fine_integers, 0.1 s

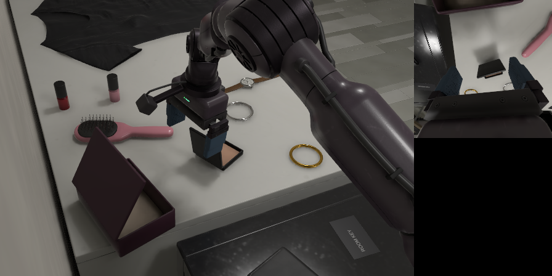R 493 74 129, 3 8 -100, 95 31 6, 94. Camera -86 320 668, 68 -32 -66, -40 -92 3
49278,7399,12862,-18333,-25237,-1299,9400

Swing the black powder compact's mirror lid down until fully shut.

50742,5602,12262,-17621,-26976,378,9400
